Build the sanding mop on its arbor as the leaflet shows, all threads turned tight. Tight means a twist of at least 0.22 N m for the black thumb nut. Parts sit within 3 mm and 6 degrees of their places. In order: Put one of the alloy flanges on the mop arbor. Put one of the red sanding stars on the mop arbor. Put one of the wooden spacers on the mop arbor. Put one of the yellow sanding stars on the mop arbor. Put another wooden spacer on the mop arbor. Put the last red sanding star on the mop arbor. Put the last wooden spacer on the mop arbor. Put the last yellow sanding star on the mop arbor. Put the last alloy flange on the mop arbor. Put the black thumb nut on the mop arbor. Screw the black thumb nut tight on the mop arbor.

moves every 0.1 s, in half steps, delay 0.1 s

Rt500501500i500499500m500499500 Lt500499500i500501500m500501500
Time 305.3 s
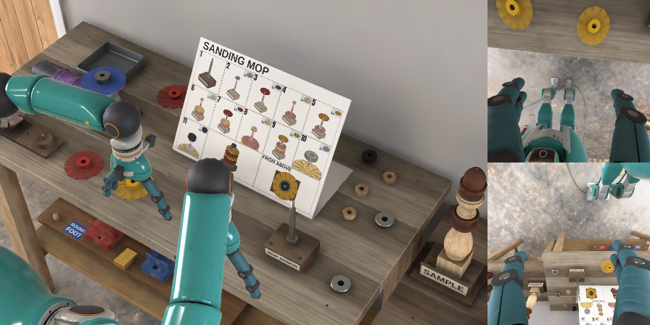C546 R479780461500600501415499553126t500425646i512574647m488574647e467748391 L434813534500600501585500447126t500575645i512426647m488426647e367765565

R509510507500496500500t500509500i500491500m500491500 L490502511t500491500i500509500m500509500
R521526519500490500500t500512500i500488500m500488500 L476506529t500488500i500512500m500512500
R536544531500482500500t500511500i500489500m500489500 L463512547t500489500i500511500m500511500
R547558539500476500500t500508499i500490499m500490499 L453518558t500491500i500511500m500511500
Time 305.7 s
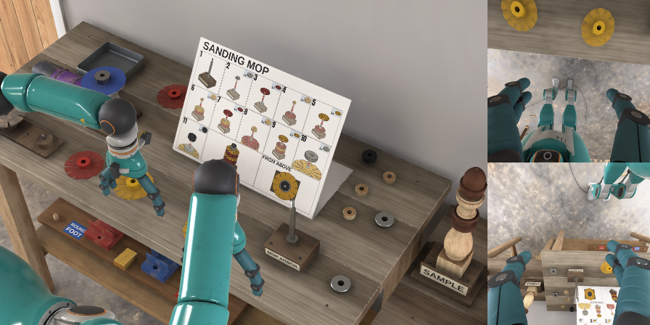C546 R483784464500600501413499549112t500435646i512564647m488564647e470749393 L431814538500600501585500447113t500566646i512436647m488436647e364766567

R556566546500472500500t500507500i500489500m500489500 L456518556t500493500i500511500m500511500
R562570549500470500500t500506500i500489500m500489500 L463514547t500494500i500511500m500511500
R563570551500470500500t500506500i500488500m500488500 L476508529t500494500i500511500m500511500
R565570552500470498500t500507500i500489500m500489500 L490502511t500494500i500511500m500511500
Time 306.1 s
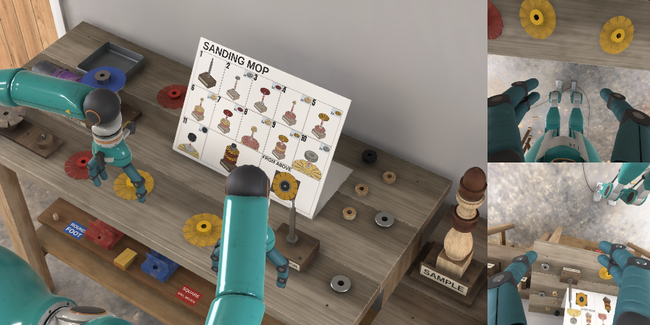C546 R495799474499600500404499529092t500443646i512552647m488552647e482757400 L422818549500600500585500447092t500557646i512448647m488448647e353769574

R565568552500470498500t500507500i500489500m500489500 Lt500493500i500511500m500511500
R567566552500470498500t500508500i500488500m500488500 Lt500492500i500511500m500511500
R567566554500470498500t500509500i500490500m500490500 L500500500498500500500t500491500i500512500m500512500
R567566554500470498500t500509500i500495500m500495500 Lt500491500i500512500m500512500
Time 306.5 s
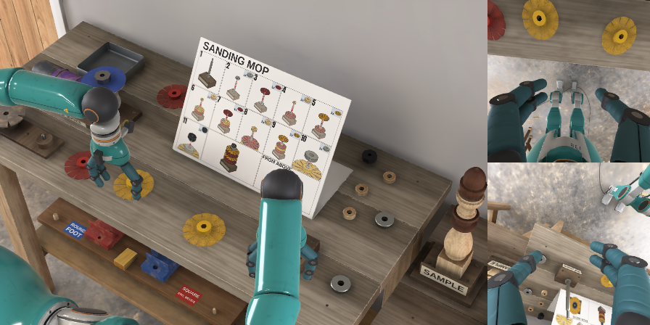C546 R509814485499600500400499507071t500451646i512538647m488538647e495772412 L421818550500600500585500447071t500549646i512461647m488461647e352769575

R567564554500470498500t500509500i500496500m500496500 Lt500491500i500505500m500505500
R567564552500470500500t500509500 Lt500491500i500505500m500505500
R567562554500470500500t500501500i500497500m500497500 Lt500489500
R569562554500470498500t500505499i500494499m500494499 Lt500499499i500503499m500503499
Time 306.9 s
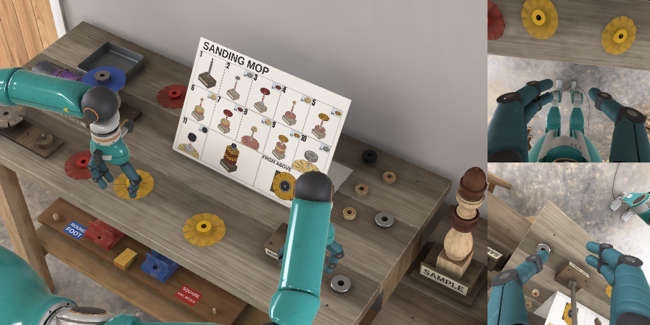C546 R524828497498600500401498484055t500462646i512534647m488534647e502788426 L421817550500600500585500447052t500538646i512469647m488469647e351769575

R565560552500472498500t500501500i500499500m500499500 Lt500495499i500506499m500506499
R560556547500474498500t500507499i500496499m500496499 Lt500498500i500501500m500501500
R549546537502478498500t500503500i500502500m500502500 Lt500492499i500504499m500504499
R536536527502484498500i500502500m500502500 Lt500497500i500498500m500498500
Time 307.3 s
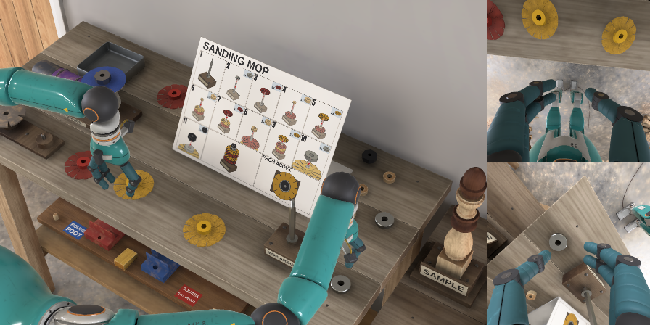C546 R537841507499600499407498464048t500465645i512530646m488530646e503798442 L421818550500600500585500447043t500533645i512473646m488473646e351769575

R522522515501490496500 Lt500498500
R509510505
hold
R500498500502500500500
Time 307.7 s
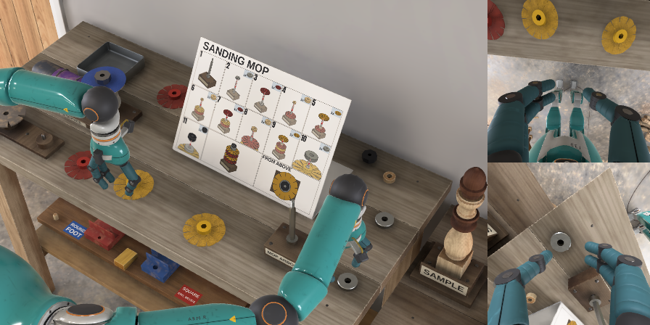C546 R541846510500600499409500458049t500466645i512532646m488532646e502800448 L421818550500600500585500447042t500530645i512472646m488472646e351769575

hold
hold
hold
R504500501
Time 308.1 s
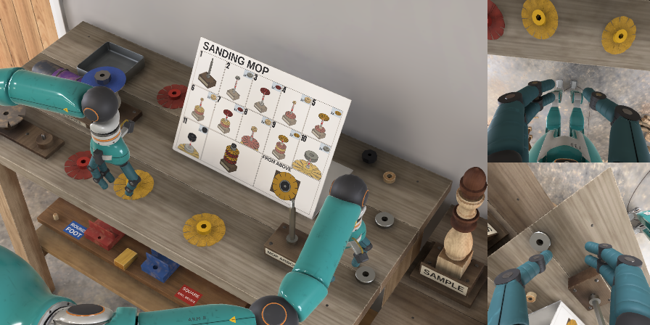C546 R541846510500600500409500458049t500466645i512532646m488532646e502800448 L421818550500600500585500447042t500530645i512471646m488471646e351769575

R517496507
R533494513
R544496516
R550502519
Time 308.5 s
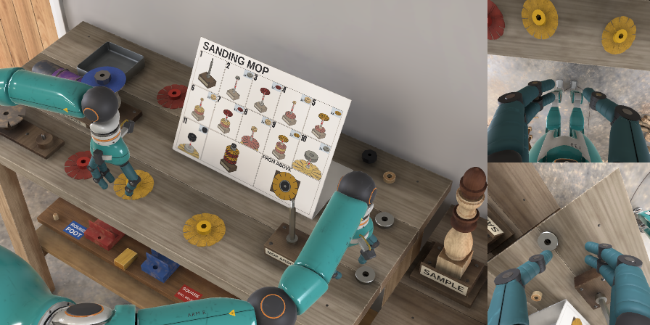C546 R546845512500600500409500458049t500466645i512532646m488532646e502799452 L421818550500600500585500447042t500530645i512471646m488471646e351769575

R544504518
R532504515
R519500507
hold
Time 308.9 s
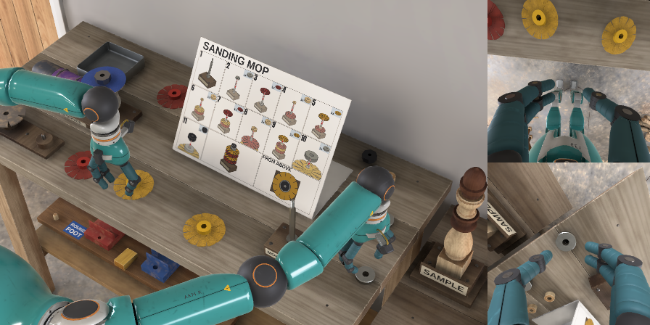C546 R554845515500600500409500458049t500466645i512532646m488532646e498796466 L421818550500600500585500447042t500530645i512471646m488471646e352769575

hold
R500502500
hold
hold
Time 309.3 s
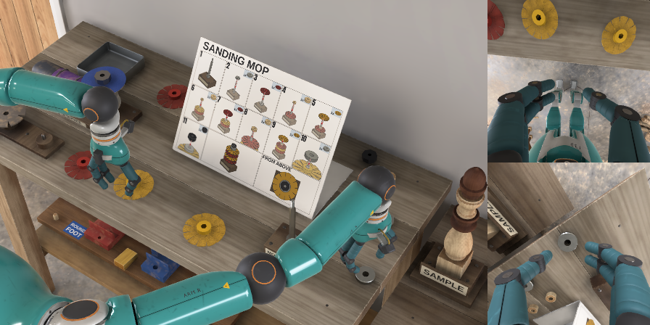C546 R555845515500600500409500458049t500466645i512532646m488532646e498795468 L421818550500600500585500447042t500530645i512471646m488471646e352769575

hold
R504520501
R508540501t500504500i500497500m500497500
R506550503t500502500i500498500m500498500
R504548503t500504500i500497500m500497500
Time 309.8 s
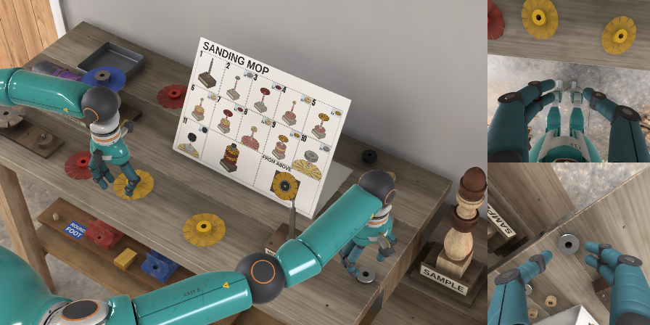C546 R556850515500600500409500458049t500467645i512532646m488532646e497797469 L421818550500600500585500447042t500530645i512471646m488471646e351769575

R502538500t500503500i500497500m500497500
R502528500t500505500i500495500m500495500
R500514500t500505500i500495500m500495500
R500504502502500500500t500505500i500495500m500495500
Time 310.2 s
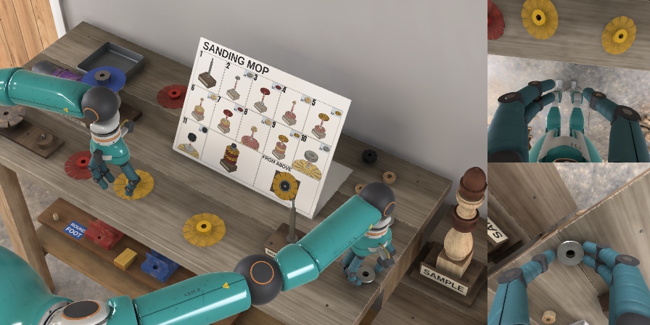C546 R556858515500600500409500458041t500471645i512528646m488529646e496800471 L421818550500600500585500447042t500530645i512471646m488471646e351769575

R500502500t500505500i500495500m500495500
Rt500501500i500499500m500499500
Rt500506498i500496499m500496499
Rt500511497i500492498m500492498
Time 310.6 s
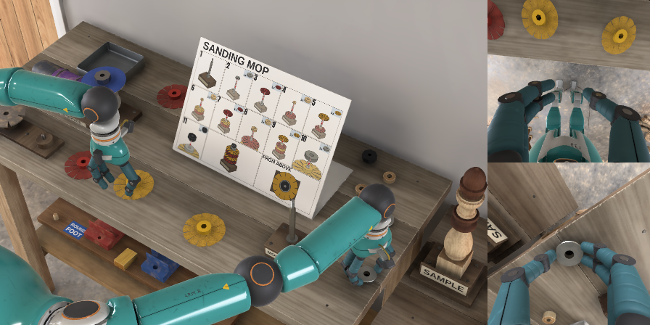C546 R556858516500600501409500458036t500473646i512526647m488526647e496801470 L421818550500600500585500447042t500530645i512471646m488471646e351769575

R498500500t500514495i500490497m500490497
R490484499t500513496
R478466497t500513496i500489497m500489497
R460458494 L500500500
R445460492498498500500e520498432
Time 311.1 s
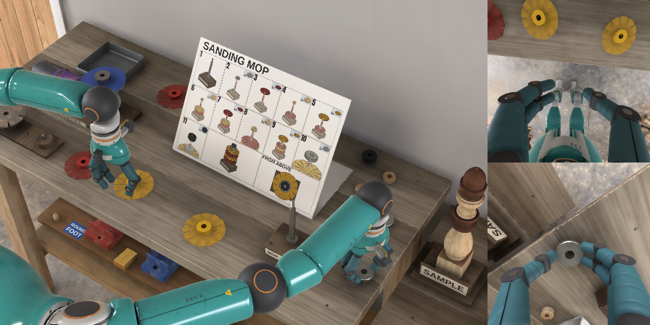C546 R554855515500600501409500458033t500475645i512525646m488525646e498801465 L421818550500600500585500447042t500530645i512471646m488471646e351769575

R431462490
R417462490
R409460489500498502500
R405460486500496502500
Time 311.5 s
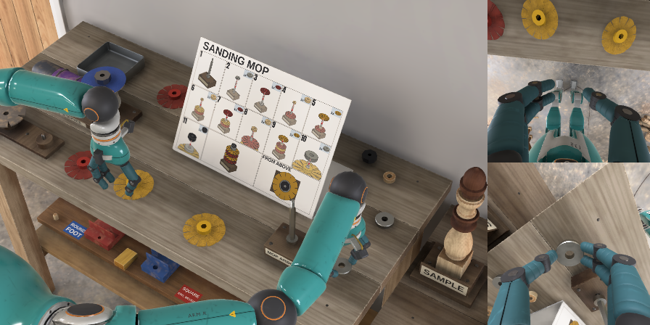C546 R539847514501600500410501457033t500475645i512525646m488525646e502801450 L421818550500600500585500447042t500530645i512471646m488471646e351769575

R405460486e505468454
R405462488500498502500e502464460
R405466488500498502500
R403468486500498502500e499474476
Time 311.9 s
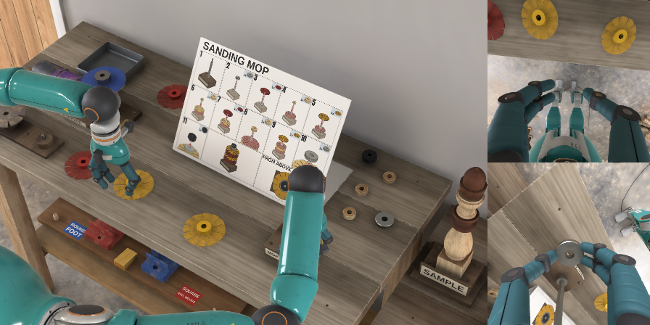C546 R518838511501600500411500455033t500475645i512525646m488525646e503796439 L421818550500600500585500447042t500530645i512471646m488471646e351769575

R407472487500498502500e499468480
R415476488e498472486
R429482490500498502500e499486494
R445488492e500496500
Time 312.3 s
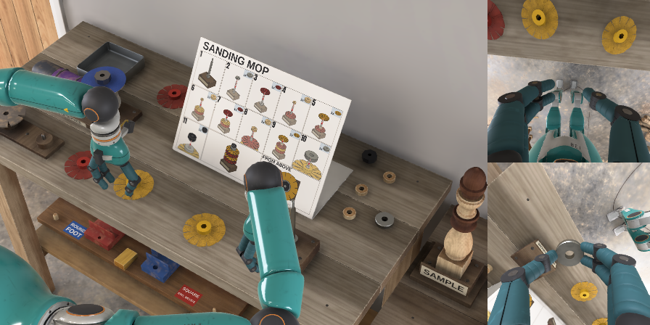C546 R498832508500600500411500454033t500475645i512525646m488525646e503790435 L421818550500600500585500447042t500530645i512471646m488471646e351769575

R465496493
hold
R498496500
hold
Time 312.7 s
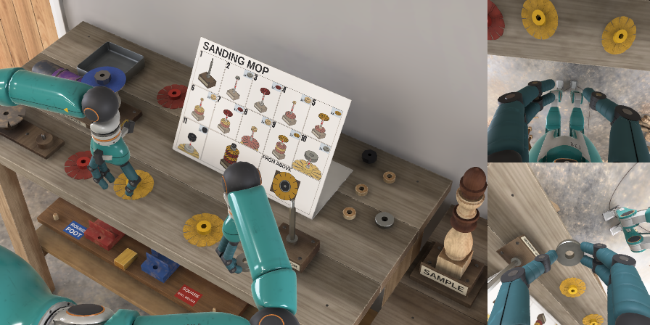C546 R490830506500600500412500453033t500475645i512525646m488525646e502789434 L421818550500600500585500447042t500530645i512471646m488471646e352769575

hold
B502499500
B509494499
B519488498
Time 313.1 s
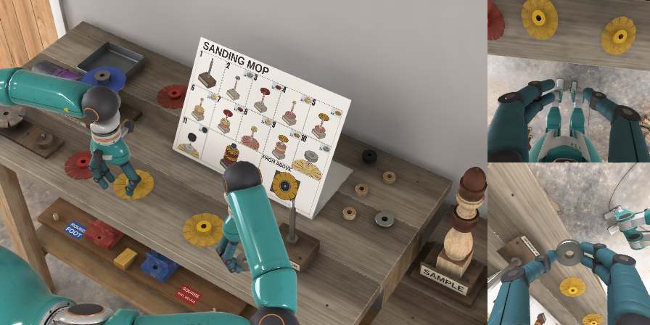C546 R490830506500600500412500453033t500475645i512525646m488525646e503789435 L422817550500600500585499447042t500530645i512471646m488471646e352769575

R506504503 B529482496
B538476495
B545471495
B550468494
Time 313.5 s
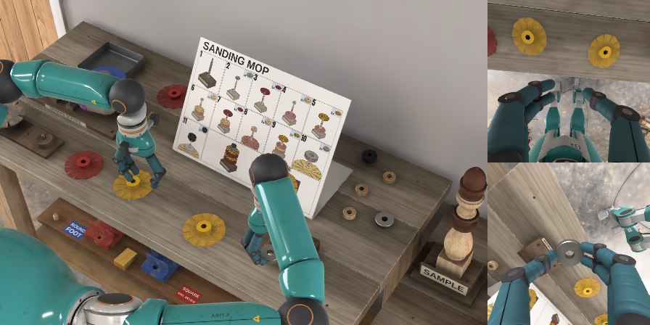C546 R506830512500600500411500454033t500475645i512525646m488525646e515789439 L437818556501600500584499446042t500530645i512471646m488471646e365769581

B553466494
B554465494
B554465494
B553466493
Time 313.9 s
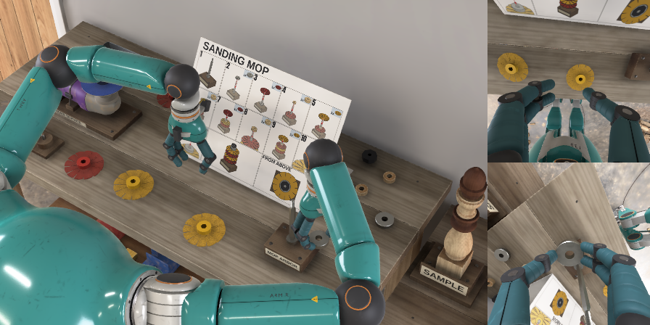C546 R532830521499600500410499456033t500475645i512525646m488525646e539789448 L465818566500600500583500444042t500530645i512471646m488471646e392769592

B549469494
B543473495
B535477496
B527482496
